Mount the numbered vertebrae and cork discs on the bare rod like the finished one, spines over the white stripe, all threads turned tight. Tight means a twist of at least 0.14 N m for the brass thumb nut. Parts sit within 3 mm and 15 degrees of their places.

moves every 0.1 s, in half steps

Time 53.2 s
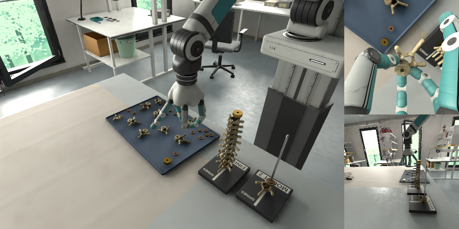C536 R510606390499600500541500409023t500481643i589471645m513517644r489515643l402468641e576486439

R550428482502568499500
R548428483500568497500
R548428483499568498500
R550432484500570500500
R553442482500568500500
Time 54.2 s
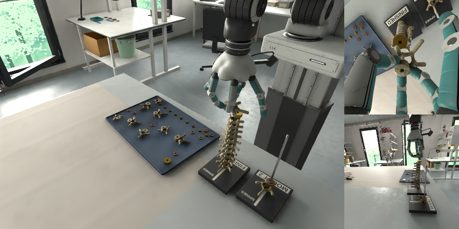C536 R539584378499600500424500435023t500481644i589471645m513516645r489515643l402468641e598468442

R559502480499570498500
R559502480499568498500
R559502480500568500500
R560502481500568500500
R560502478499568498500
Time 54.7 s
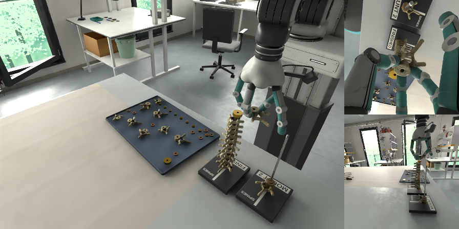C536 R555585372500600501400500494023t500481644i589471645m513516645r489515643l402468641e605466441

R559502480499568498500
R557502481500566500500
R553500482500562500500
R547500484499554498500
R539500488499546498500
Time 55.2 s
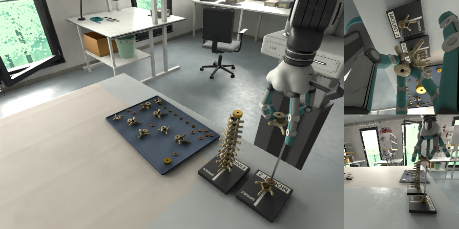C536 R569585366500600501413500549023t500481644i589471645m513516645r489515643l402468641e610465440

R529500491500536500500
R522500495500526500500
R513498500
R504498502t501512494i499500501m493487492r505493496l499500499
Rt501511495m493488493r505494497
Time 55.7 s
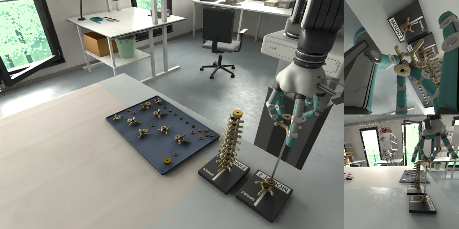C536 R573586364500600501421500562023t500481644i589471645m513516645r489515643l403468642e612465439

Rt501511495i499500500
Rt501512494
R501498504498502501500
hold
R503496503500500500500
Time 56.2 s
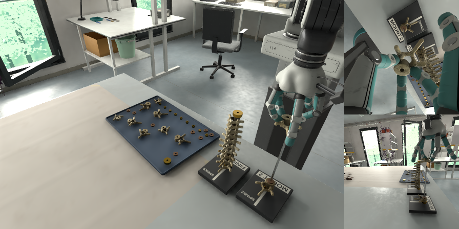C536 R573586365500600500422500562023t500480645i588472645m513516645r489515644l405469643e612465439

hold
R500498503
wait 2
R501498504
R500498506
hold
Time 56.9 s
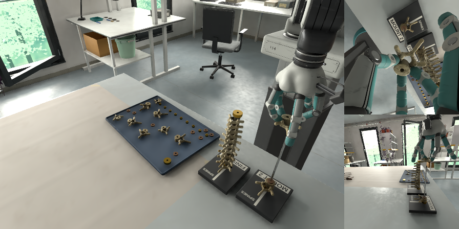C536 R572586365500600500422500562023t500480645i588472645m513516645r489515644l405469643e612465439

Rt501512493m493489493r504494496
hold
hold
R502504490500502500500t501512493
R501510476500506500500t501512493
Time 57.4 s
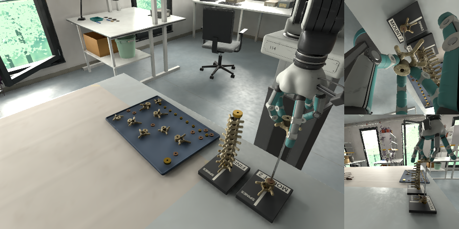C536 R573587363500600501422500563023t500481644i588472645m513516645r489515644l405469643e611466438

R500514469500506500500t501512493
R501512473498508501500t501512493
R501510486498510501500t501512493
R500508497499514498500t501512493
R501506502499524498500t501512493
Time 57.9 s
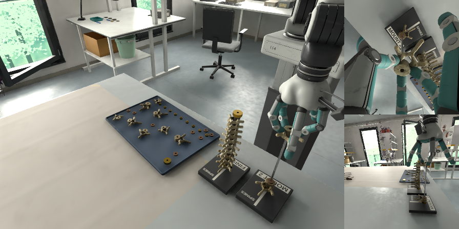C536 R572590358500600500428500569023t500481644i588472645m513516645r489515644l405469643e610469433

R501504504498532501500t501512493
R501502504498536501500t501513493m492488493r505493496
R501502502500536500500t501515491m491486491r506491495
R501504502500534500500t501517490m489485490r507490494
R500504503500530500500t501518489m489484489r508489493
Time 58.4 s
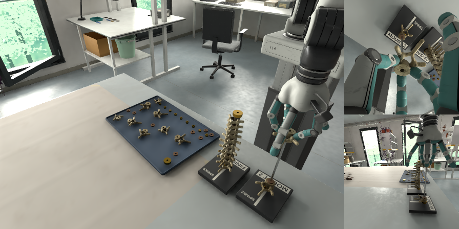C536 R573592357500600500456500590023t500481644i588472645m512517645r489515644l405469643e609470432

R501502504500518500500t502518489
Rt502516490m490485490r506491494
Rt501511494m493488493r504494497
Rt502511494
Rt501510495m494490495r503496498
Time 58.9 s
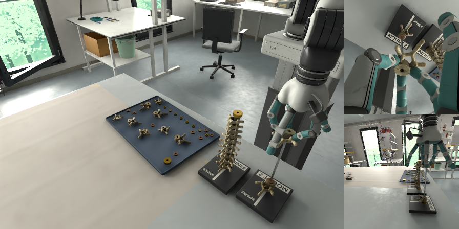C536 R573592358500600500461500592023t500481644i588472645m512517645r489515644l405469643e609470432

R501508504t501508496m494491495r502497498
R501520504t501506497m495492496r501498499
R501526504504500502500t501506497m495493496r500499499
R503534503508500504500t501506497r501498499
R503534500519500507500t501508496m494492495r502497498
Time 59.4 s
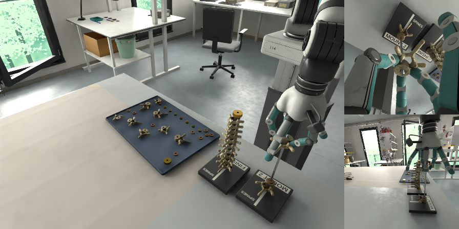C536 R572598357498600505461495592024t500480645i588472645m512517645r488516645l405469643e608472429

R504530502529500512500t501506497m495493496r501498499
R503532500533500514500t501507497m495492496r502498499
R503538500534500516500t501507497m495491495r503497499
R504544502536500514500t501506498
R503548503536500514500t501505498m494490494
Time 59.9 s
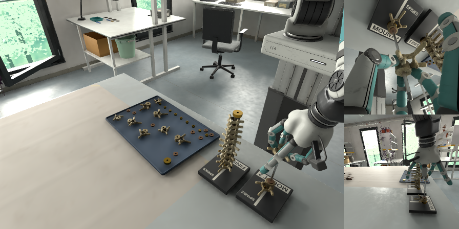C536 R573607357487594532463466586025t500482644i588472645m513518646r488517645l405469643e609486414

R501552504533500514500t501505498
R501556507527500514500t501504499
R501556507521500509500
R499556508512500505500
R499554508507500502500t501503499m492488493
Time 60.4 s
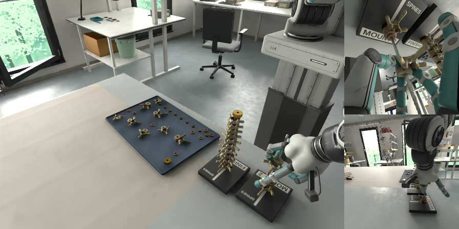C536 R573620357479584550467446577026t500482644i588472645m514520647r487517646l405469643e609503402

R499552508504500502500
R499554508t501503499m491488493r504495496
R501550507
R501534504t501506498r504497498
R501518502t501504499m494493496r502501500
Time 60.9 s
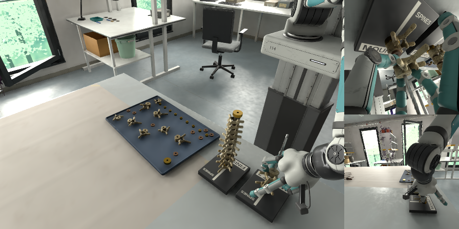C536 R572634358479583552468444576024t500481645i588472645m513517645r488515644l405469643e608513398

R501506502t501503499m494493496r503500500
Rt501504498r504499499
Rt501506497m494492495r504497498
Rt501505497
Rt501505498m495493496r503497498l496499497
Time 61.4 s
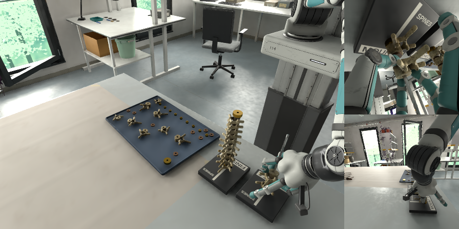C536 R572634358478583552468444576023t500482645i588472645m512517645r489516645l405469643e608513398

Rt500501500m498498499r501499500l499500499
Rt500499500m500501500r500501500l499500500
Rt500499500r499501500
Rt500499500m500501500r499501500
Rt500498500m500501500r499501500
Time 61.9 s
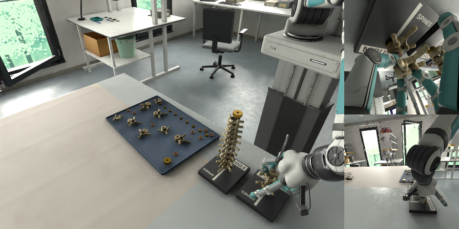C536 R573634358478583552468444576027t500480645i588472645m513518646r488517645l405469643e608513398

Rt500495500i504498498m502503500r498503500l496499498
Rt500491500i511496495m505506500r495506500l492497495
Rt500488501i513496493m507509501r493509501l492497494
Rt500490501i513496492m506508501r493509501l488496491
Ri512496491l490497492
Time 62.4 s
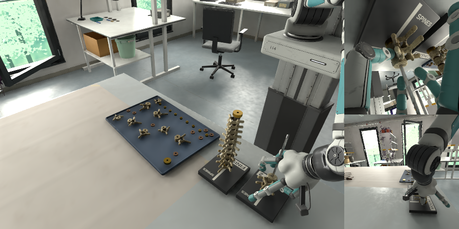C536 R573634358478583552468444576050t500467646i602467638m520527646r481526646l395466636e608513398

Ri511496491l492497493
Rt500499500i509497493l495498495
R503486503
R503472503l497499498
R500454503
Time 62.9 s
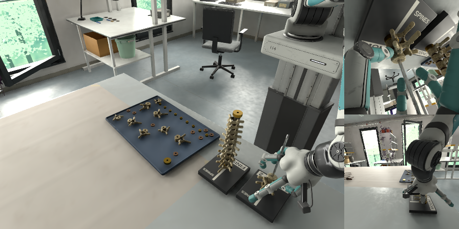C536 R573631357478583552468444576054t500465646i613463629m521528647r480528646l388463630e608511399

R498442504
R500434503496500498500
R501436504492500496500
R501452504482500491500
R500470506471500488500
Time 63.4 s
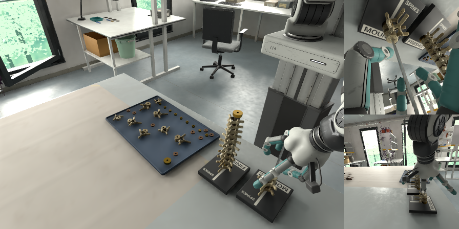C536 R573616357482589543465453581054t500465646i613463629m521528647r480528646l388464630e609498405

R500478506467500486500
R498478507467502486500
R500478506464502486500
R500480506464500486500
R499480508464500486500
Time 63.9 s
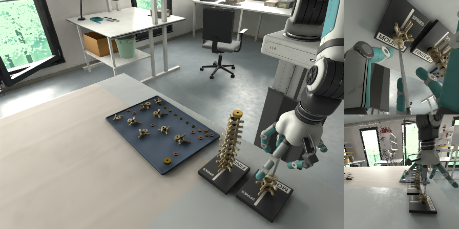C536 R573611357495599512462487591054t500465646i613463629m521528647r480528646l389464630e607482418

R498480507468500487500
R497486505481500493500
hold
R501500502499500498500
R503498503
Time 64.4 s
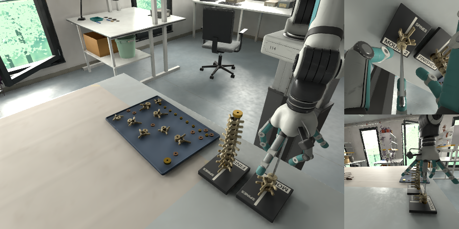C536 R572610357500600500461500592054t500465646i613463629m521528647r480528646l389464630e606477424

hold
hold
hold
R503498503
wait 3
Rt500497501m502502501r498503501
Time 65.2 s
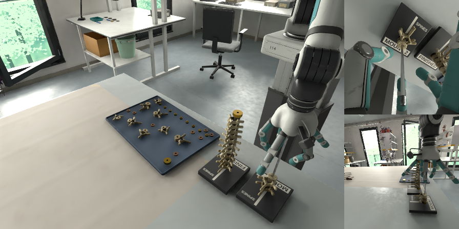C536 R573609358500600500461500592054t500465646i613463629m521528647r480528646l389464630e606477425

Rt500484505m509513504r490513505
Rt500464505m521529504r482525504
Rt500455501m525535501r473537501
Rt500460496m524533496r478530497
Rt500477495m515521495r483523495
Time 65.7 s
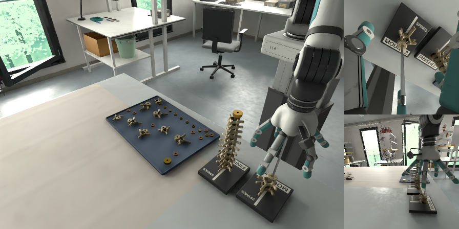C536 R573609358500600500461500592148t500416649i613463629m548566649r453565649l389464630e606477425

Rt500489496
Rr496506498
hold
hold
R501484502t500507501m499499500r501498500
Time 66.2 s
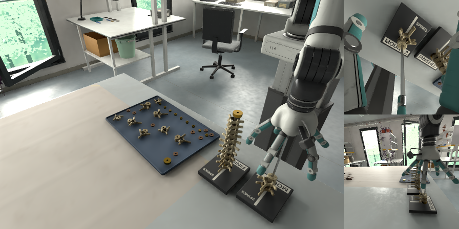C536 R573609358500600500461500592158t500409646i613463629m553572647r447573647l389464630e606477425

R501468502t500512501m497496500r503495500
R501454504t500513500m495493500r505493500
R501446504t500510500m494491500r506492500
R500436503t500506500m494491500r506491500
R498430504t500505500m494491500r507491500
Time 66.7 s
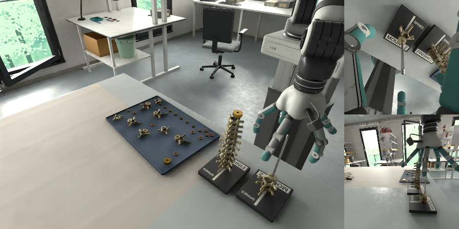C536 R573597358500600500461500592138t500425647i613463629m546563647r454563647l389464630e609471430

R493428511t500504500m494491500r507491500
R484432518t500505500m493491500r507491500
R466456534t500506500m493491500r507491500
R447484549t500507500m493491500r507491500
R440498559500502500500t500507500m493491500r507491500
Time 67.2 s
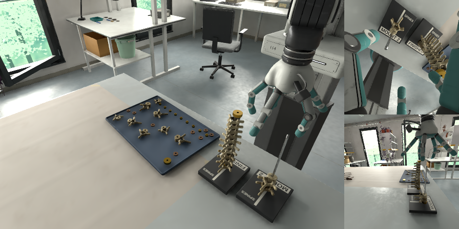C536 R566584364500600500461500592111t500433647i613463629m536550647r464550647l389464630e609466439

R438498560t500508500m493491500r507491500
R440498559500502500500t500508500m493491500r507490500
R442500559t500508500m493490499r507490499
R440500559500502500500t500508500m493490495r507490495
R440498559t500509500m493490491r507490491
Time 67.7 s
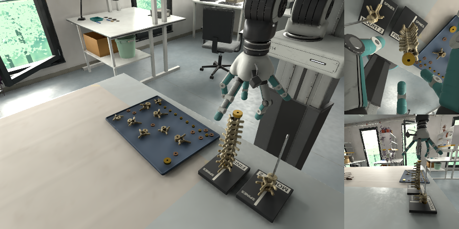C536 R547584381501600499463501593076t500446647i613463629m525534644r475534644l389464630e604465445

R440498559501502502500t500510499m493491488r506491488
R440498559501502502500t500511497m494492490r506491490
R440498559t500511493m494492494r506492494
R441500557500502500500t500511491m494491498r506491498
R443510556t500510489m494492499r504494499
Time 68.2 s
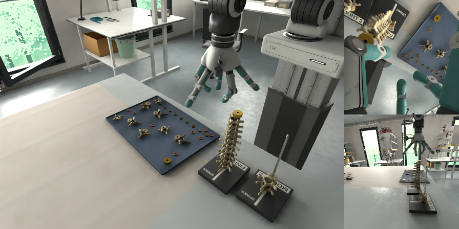C536 R531585396501600500465501594044t500463639i613463629m516521633r484521633l389464630e598466450

R443522556501502502500t500510492m497495499r503495499
R447534552t500510495m497496499r503496499
R452544548t500509499
R455550546500502500500t500507499m498498500
R455552546t500505500
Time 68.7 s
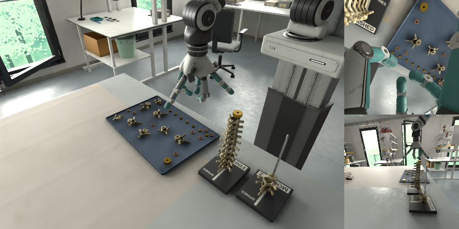C536 R517596409501600500466500594027t500476633i613463629m512516633r488516632l389464630e587471451

R455552546t500501499m500499500
R455552546t500503498m499498498r501498499l500500499
R456550544t500501500m500499500r501500500l499500499
R455550543500502503500t500501500
R455552543t500502499i499501501m498498499r502498499l499500499
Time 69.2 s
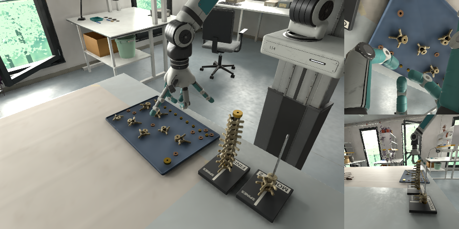C536 R504611421500600500467500594024t500479632i613463629m511515632r489516632l390464632e575480452

R455552546500502500500t500505497i495502504m497496497r503496497l502501502
R455552546500502500500t500500501i501500499m500501500r499500500l497499497
R456552544t500501500i500500499m500500501r500499500l497499497
R455550543t500499502i503499497m502503502r498502502
R455550543l496499496
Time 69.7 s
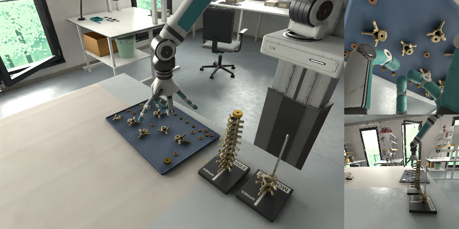C536 R491625432501600500468500595021t500481632i611464630m511515632r489514632l391465633e563492455

R457550542
R459548542500502503500
R461544538l498499498
R466538534500502500500
R472532529
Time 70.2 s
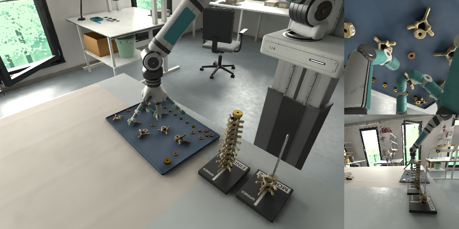C536 R480638442501600500470500595023t500481632i612464629m511516633r489515632l391465633e554505459

R478528524l496499496
R484520518
R486514514
R494506508l498499498
hold
